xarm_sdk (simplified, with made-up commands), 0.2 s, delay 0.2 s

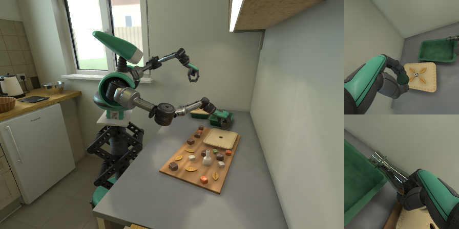R 714 -156 51, 30 -3 -95, 90 -31 30, 0, tips 15 41 121, 19 52 122, 4 48 122, -12 50 122, -28 62 109. L 544 135 301, -1 0 -100, -98 -19 1, 22, tips 15 -27 124, 24 -64 125, 7 -64 125, -10 -42 56, -22 -42 51. Base. Camera 255 -1169 540, 9 93 -36, 100 -10 0
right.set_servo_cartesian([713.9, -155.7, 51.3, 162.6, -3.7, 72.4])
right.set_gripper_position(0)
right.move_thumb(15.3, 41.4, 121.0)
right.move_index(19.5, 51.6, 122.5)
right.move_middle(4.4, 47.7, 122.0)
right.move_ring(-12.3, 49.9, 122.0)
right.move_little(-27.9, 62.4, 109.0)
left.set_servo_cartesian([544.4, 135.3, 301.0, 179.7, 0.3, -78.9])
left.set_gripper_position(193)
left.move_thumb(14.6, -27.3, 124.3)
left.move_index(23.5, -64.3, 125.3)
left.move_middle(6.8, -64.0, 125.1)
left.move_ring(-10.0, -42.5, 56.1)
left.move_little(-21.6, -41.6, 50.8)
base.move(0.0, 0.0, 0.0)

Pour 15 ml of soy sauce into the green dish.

right.set_servo_cartesian([713.2, -156.2, 52.8, 162.8, -2.3, 72.4])
right.move_thumb(18.1, 64.3, 110.5)
right.move_index(19.6, 40.6, 117.8)
right.move_middle(4.5, 46.5, 121.3)
right.move_ring(-12.2, 49.7, 121.9)
right.move_little(-27.3, 60.8, 108.8)
left.set_servo_cartesian([543.9, 135.4, 301.2, 179.7, 0.3, -78.9])
left.set_gripper_position(58)
left.move_thumb(17.7, -57.8, 113.1)
left.move_index(20.7, -45.6, 118.3)
left.move_middle(6.1, -51.0, 119.2)
left.move_ring(-10.4, -42.0, 55.9)
left.move_little(-21.1, -41.6, 50.7)
